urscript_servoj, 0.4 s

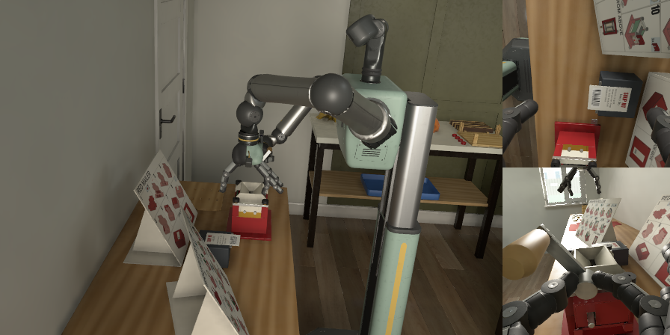R joints 69 78 -122 98 27 67 152, 406 -253 201, 7 100 1, 100 -7 0, 11, tips 0 -16 143, 23 78 145, 0 13 145, -23 81 144. L joints 135 55 -126 123 -79 22 -28, 440 297 306, -1 0 -100, 100 1 -1, 106, tips 0 69 145, 23 -102 129, 0 -54 146, -23 -104 128. Torso joints 814. Base. Camera 404 1720 909, 2 -94 -35, -100 -4 6
servoj([1.1987, 1.3541, -2.1264, 1.7032, 0.4645, 1.1777, 2.6602]) # right
rq_move(233) # right
set_thumb([0.000, -0.016, 0.143]) # right
set_index([0.023, 0.078, 0.145]) # right
set_middle([0.000, 0.013, 0.145]) # right
set_ring([-0.023, 0.081, 0.144]) # right
servoj([2.3572, 0.9533, -2.2063, 2.1404, -1.3701, 0.3837, -0.4810]) # left
rq_move(41) # left
set_thumb([0.000, 0.069, 0.145]) # left
set_index([0.023, -0.102, 0.129]) # left
set_middle([0.000, -0.054, 0.146]) # left
set_ring([-0.023, -0.104, 0.128]) # left
set_torso([0.814])
set_base([0.000, 0.000, 0.0000])

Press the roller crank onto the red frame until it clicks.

servoj([1.1718, 1.3413, -2.1142, 1.6809, 0.4871, 1.1853, 2.6704]) # right
rq_move(255) # right
set_thumb([0.000, 0.017, 0.122]) # right
set_middle([0.000, -0.032, 0.110]) # right
servoj([2.3564, 0.9520, -2.2064, 2.1388, -1.3699, 0.3841, -0.4811]) # left
rq_move(42) # left
set_index([0.023, -0.104, 0.128]) # left
set_middle([0.000, -0.055, 0.146]) # left
set_base([0.000, -0.001, -0.0002])
